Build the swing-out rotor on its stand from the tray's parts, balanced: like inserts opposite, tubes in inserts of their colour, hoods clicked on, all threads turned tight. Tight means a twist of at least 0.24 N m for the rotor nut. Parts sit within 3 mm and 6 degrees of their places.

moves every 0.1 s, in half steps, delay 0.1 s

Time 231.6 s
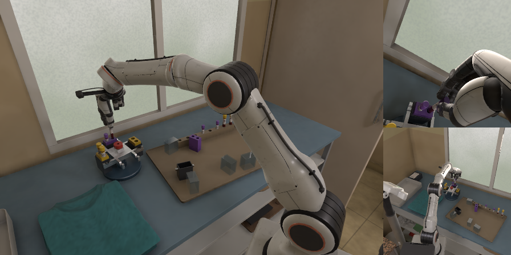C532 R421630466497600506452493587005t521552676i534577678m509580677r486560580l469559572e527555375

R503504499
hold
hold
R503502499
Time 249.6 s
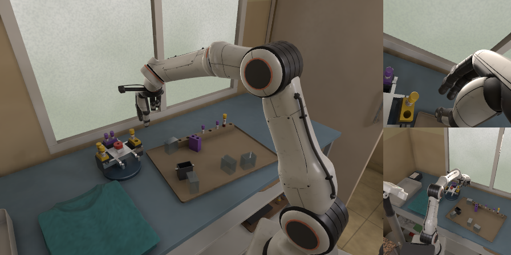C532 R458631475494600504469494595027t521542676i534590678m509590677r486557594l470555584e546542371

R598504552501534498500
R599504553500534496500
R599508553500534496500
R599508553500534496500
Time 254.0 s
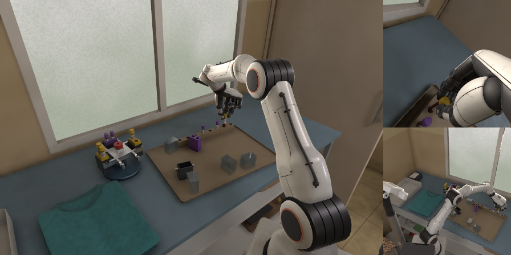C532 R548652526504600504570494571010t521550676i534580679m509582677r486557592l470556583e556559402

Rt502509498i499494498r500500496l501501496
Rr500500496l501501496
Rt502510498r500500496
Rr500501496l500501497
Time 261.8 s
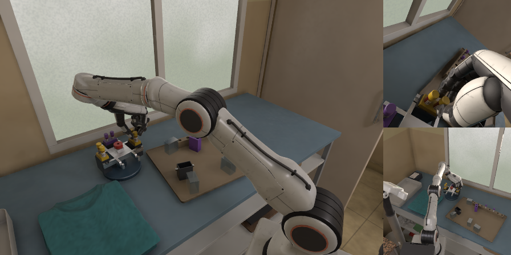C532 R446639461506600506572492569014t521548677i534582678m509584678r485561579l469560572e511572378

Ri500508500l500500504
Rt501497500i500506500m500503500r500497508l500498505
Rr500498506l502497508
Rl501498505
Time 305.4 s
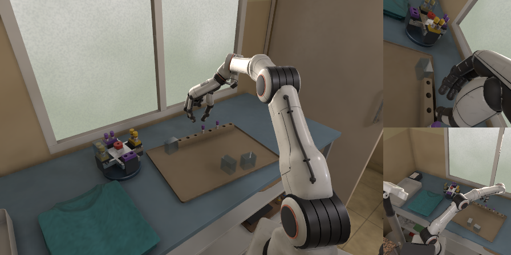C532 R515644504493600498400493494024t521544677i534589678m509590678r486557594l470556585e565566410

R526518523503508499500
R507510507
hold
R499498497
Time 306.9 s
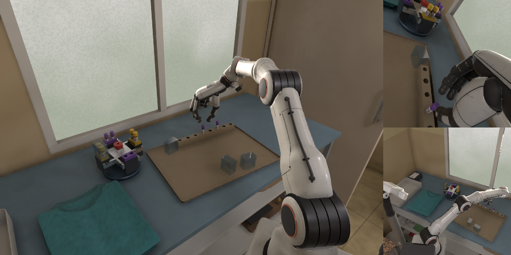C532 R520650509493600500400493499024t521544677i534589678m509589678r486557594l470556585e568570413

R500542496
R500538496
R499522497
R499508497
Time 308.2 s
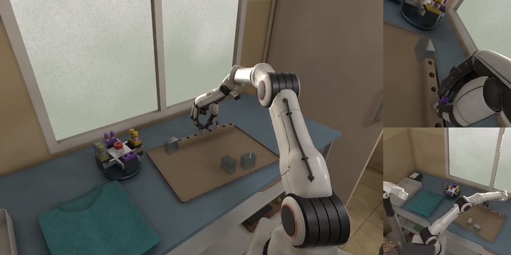C532 R520658509493600500400493499011t522551677i534584678m509581678r486557594l470556585e568572415

Rt500499500i500496500m500499499
Rt500501499i499500500m500498499
Rt500506498i499499499m500497498r500500499l500500499
Rt501511497i499499499m500495498r500500496l500500496
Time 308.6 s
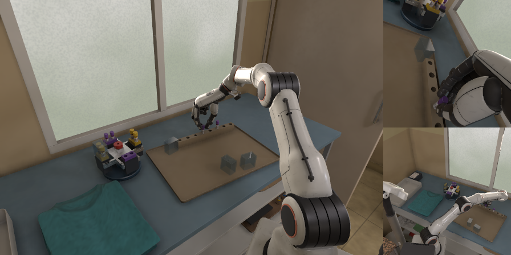C532 R520658509493600500400493499008t521550677i534581678m509578678r486557594l470556585e568572415

Rt500509498m500496499l501500496
Ri499497499r500500496l501501496
Rm499496498r500500496l501501496
Ri499496499r500500496
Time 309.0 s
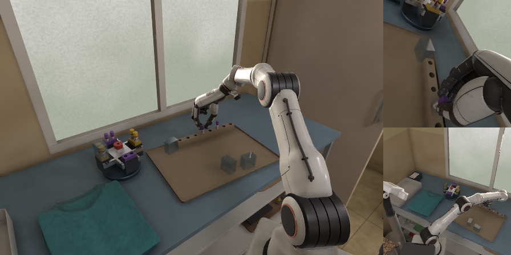C532 R520658509493600500400493499006t522553677i534583678m509578678r486557590l470556581e568572415

Rt500508498r500501496l500501497
Rr500501496l500501497
R502494497r500501496l500501497
R502482497t500507498m500497499r499501496l500501497
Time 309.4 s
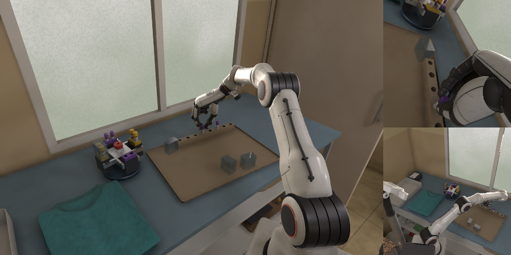C532 R520658509493600500400493499005t522553677i533583678m508577678r486557585l470558577e568572415

R499462497
R499432497r499502498l500501498
R497410493
R475414472
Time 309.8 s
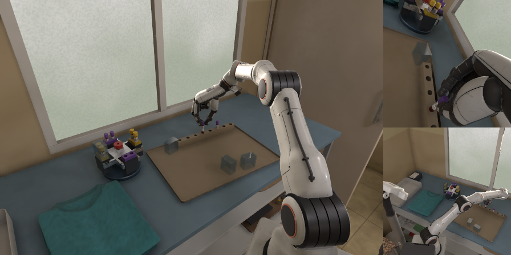C532 R520648509493600500400493499005t522553677i533583678m509577678r486559581l469559573e568569412

R446428450t500508497i499495498r500502499
R429452432498502499500t500509497m500496498l500500499
R423466426t500510497
R423478423
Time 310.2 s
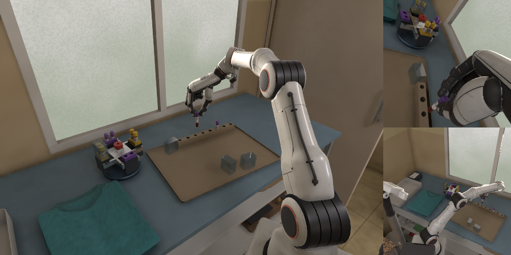C532 R508635498493600500400493500005t521553676i533582678m509577678r486561580l469559572e564557401

R421482422
R421482422
R421484422
R421486422
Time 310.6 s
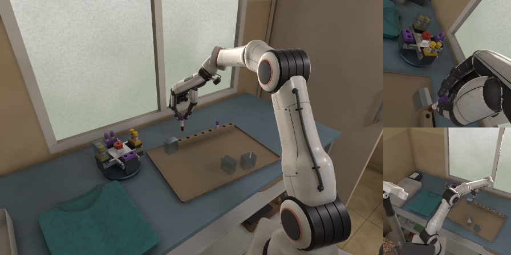C532 R493631484493600500400493501005t521553676i533583678m509577678r486561580l468559572e560550392

R421486422500502500500
R422484425
R420484424
R419484421
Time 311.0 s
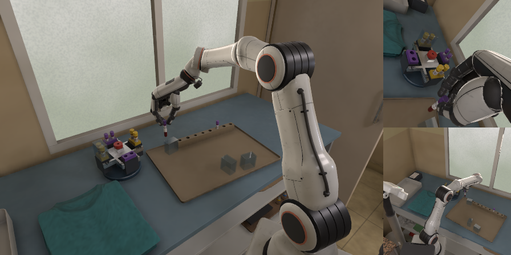C532 R476629468494600500400494502005t521554676i533583678m509577678r486561580l468559572e556544381

R421486422
R423486423501502503500
R423488423
R426492426
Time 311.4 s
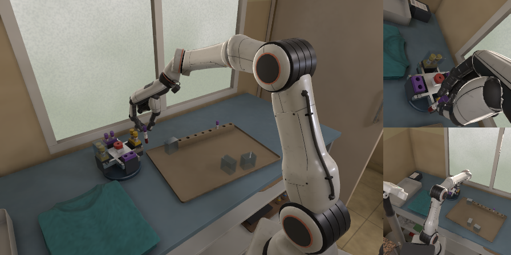C532 R456626449494600500400494503005t521554676i533583678m509577678r486561580l468559572e552540371

R430496430
R451504450
R473510471
R490508489
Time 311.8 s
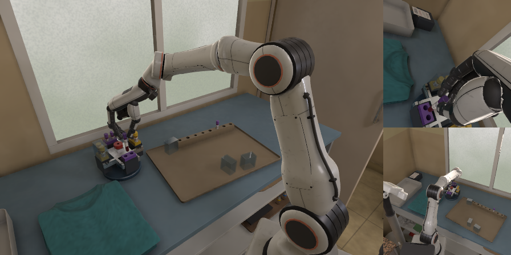C532 R443626437494600500400494502005t521554676i533583678m509577678r486561580l468559572e550540368

R499502497t499506498m500498500
R503498499499500502500
R503498499
Ri500496499m500498499
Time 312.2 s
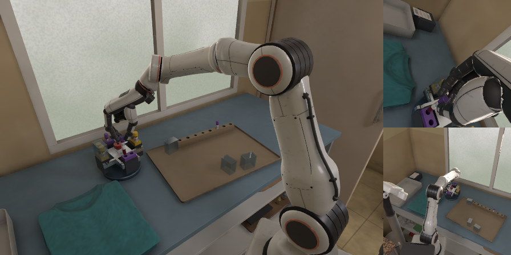C532 R442627435493600500400493503005t521553676i533582678m509577678r486561580l468559572e549540368

hold
R503500499
R503500502
hold
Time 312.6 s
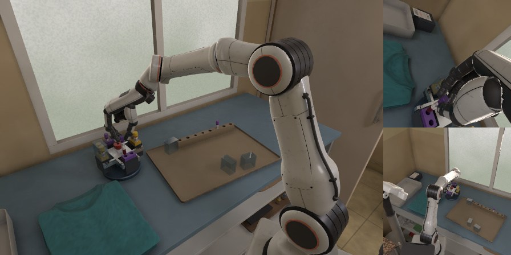C532 R442627435493600500400493503005t521553676i534582678m509578678r486561580l468559572e549540368

hold
hold
R504500498501500503500
R507504500501500506500
R508506503503500507500
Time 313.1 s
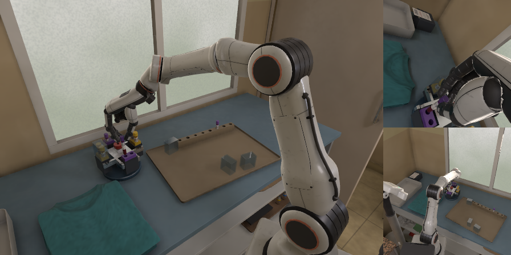C532 R442628436492600500400492503005t521553676i534582678m509578678r486561580l468559572e550540368

R505510503
R503510499
R501510498
R503510499
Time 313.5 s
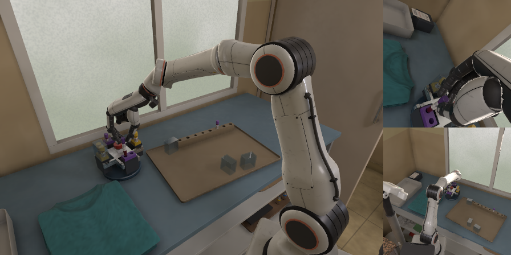C532 R442630436490599501401489502005t521553676i534582678m509578678r486561580l468559572e550540368

R503510499t501506499
hold
hold
hold
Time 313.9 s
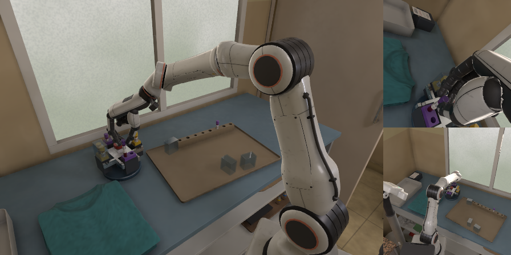C532 R442632436490599501401490502005t521553677i534582678m509578678r486561580l468559572e550540368

hold
R503504499
R503510499
R503520499
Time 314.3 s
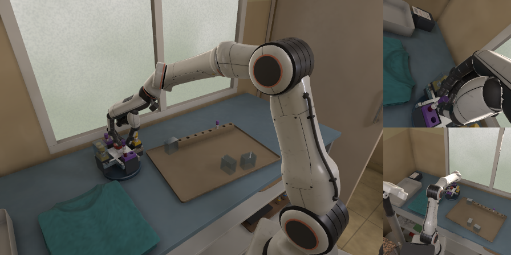C532 R443633436490599501401490502005t521553677i534582678m509578678r486561580l468559572e550540368

R501528498
R503532499
R503530499
R503524499
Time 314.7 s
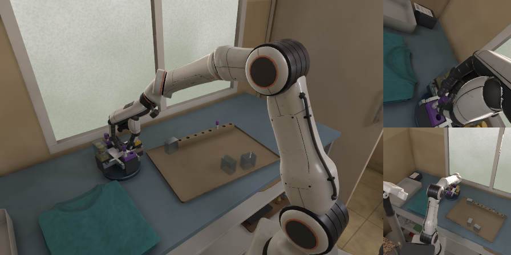C532 R442639436490599501401490502005t521553677i534582678m509578678r486561580l468559572e548541370

R503514499t501505498i499497499m500498499
R501504498t500502500i500499500m500499500
Rt500499500i500501500m500501500
Rt500499500i500501500m500502500
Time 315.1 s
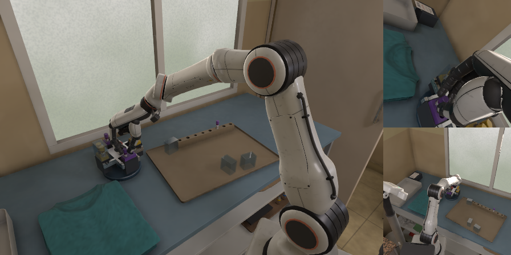C532 R442642436490599501401489502006t521553677i534582678m509578679r486561580l468559572e548542371

R503500499t500498500i500502500m500502500
Rt500497500i500503500m500503500
Rt500494500i500506500m500508500r500499502l500499502
Rm500508500r500500505
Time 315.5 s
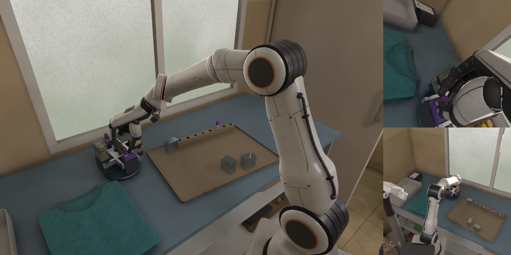C532 R443642436490599501401490502014t521549677i534586678m509582678r486561580l468559572e548542371

Ri499502500r500498505l501497507
Ri499499500m500502500r500495506l501499504
Ri499498500r500497508l502498508
hold
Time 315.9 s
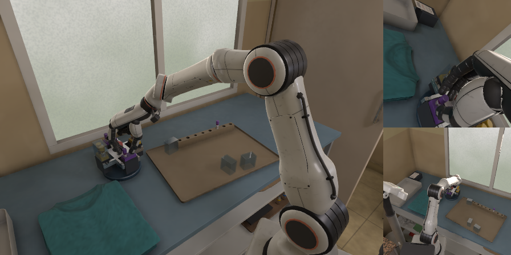C532 R443642436490599501401490502020t521546677i533588678m509588678r486556588l469557579e547542371

Ri500499500r500501505l501499506
Rr500500503
Rr500500502
R501494498
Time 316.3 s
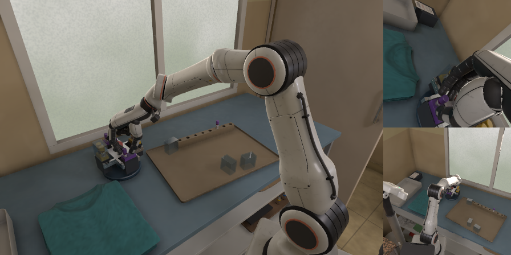C532 R443642436490599501401490502020t521546677i533587678m509588678r486557593l470555584e548542371

R503482499
R508466503500502500500
R524446518500508500500
R542434535500512500500t501498500i500502500m500502500
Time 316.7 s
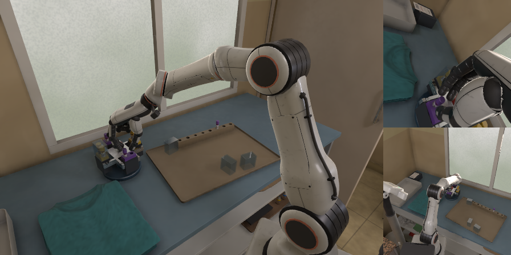C532 R444638437490599501401490504020t521546677i533587678m509588678r486557594l470556585e549541370

R561446553500518500500
R577472562498522499500
R584494569498524499500
R585506572499524497500
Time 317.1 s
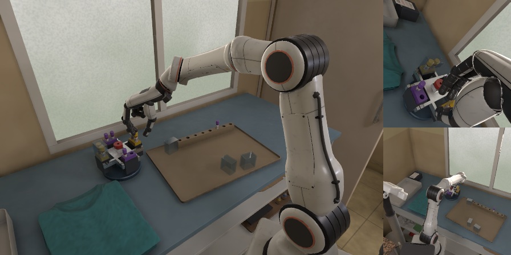C532 R457628449489599502402489518024t522544677i533589678m509589678r486557594l470556585e555538367

R586514570499526497500
R584516569501526498500
R586516570502526497500
R584516569500524496500
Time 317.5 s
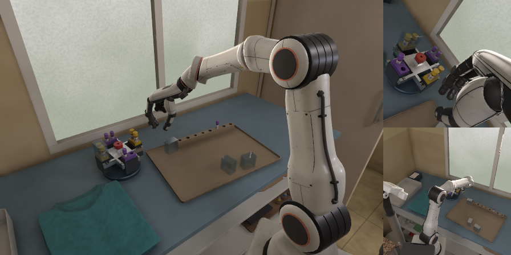C532 R475631465490599503407490536024t522544677i533589678m509590678r486557594l470556585e560538369

R584518569499524497500
R586518570501526498500
R584514569501526498500
R582514568501524498500
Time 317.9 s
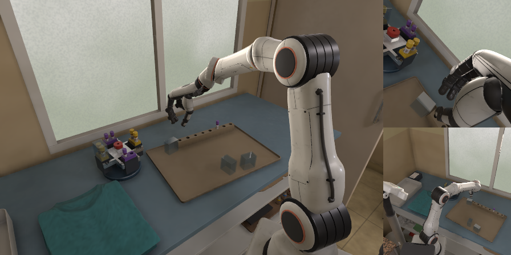C532 R496635483492600504417491555024t522544677i533589678m509590678r486557594l470556585e564539374

R582516568502524497500
R584516569502526497500
R583516571501526498500
R583516571501526498500
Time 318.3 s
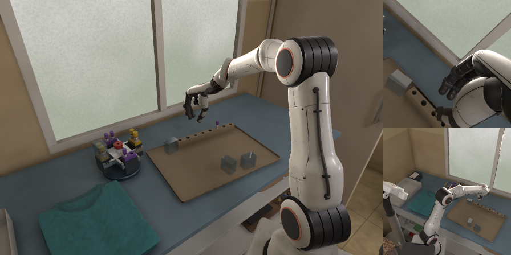C532 R512638496493600505427492568024t522544677i533589678m509590678r486557594l470556585e566541379

R582516568501524498500
R582516568502524497500
R579520566502524497500
R569524560501522498500
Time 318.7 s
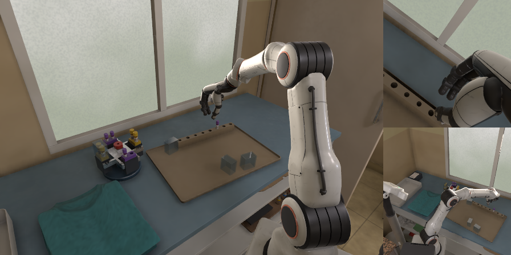C532 R532643513495600505442493582024t522544677i533589678m509590678r486557594l470556585e570546389

R551526543501516498500
R527522524503510499500
R510512506
hold
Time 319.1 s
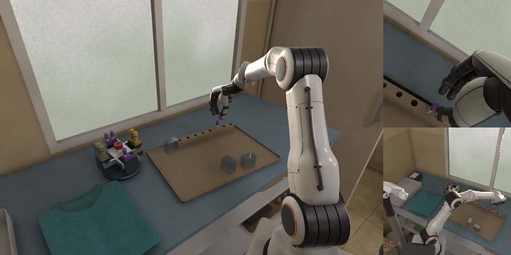C532 R539648520495600505450493586024t522544677i533589678m509590678r486557594l470556585e571550394

hold
R498496499501500498500
hold
hold
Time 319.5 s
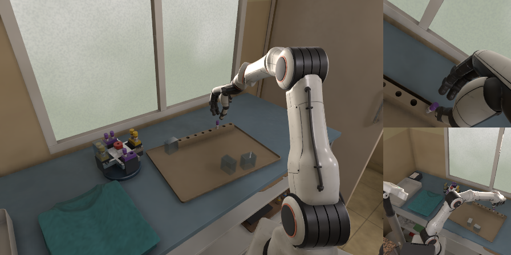C532 R539648520496600506450493586024t522544677i533589678m509590678r486557594l470556585e571550394

hold
hold
hold
R499496494
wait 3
